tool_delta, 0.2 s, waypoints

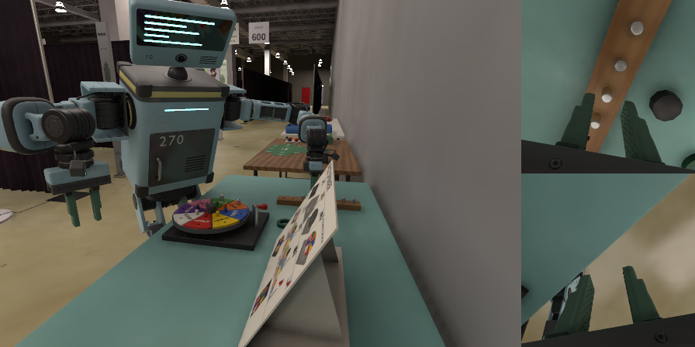R -394 265 584, 0 100 0, -68 0 -73, 32. L 213 364 1072, 0 100 0, -8 0 -100, 30. Base. Camera 433, 0 27 96, 100 0 0

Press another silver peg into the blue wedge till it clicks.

R499499499501500500500 L500500520 B500500500
